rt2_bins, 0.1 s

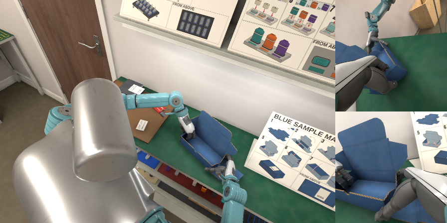R 526 -136 850, 6 78 -62, 100 -7 0, 96, tips 15 -9 123, 21 115 118, 4 110 123. L 537 64 851, 10 2 -99, 8 100 3, 4, tips 15 -39 123, 21 -58 125, 4 -59 124. Base. Camera 17 -292 1741, 48 46 -75, 72 -69 3

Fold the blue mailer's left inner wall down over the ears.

0 128 128 128 128 128 128 24 129 135 127 128 124 129 128 125 128 128 128 127 137 128 128 243 127 129 128 128 127 128 128 127 128 128 128 128
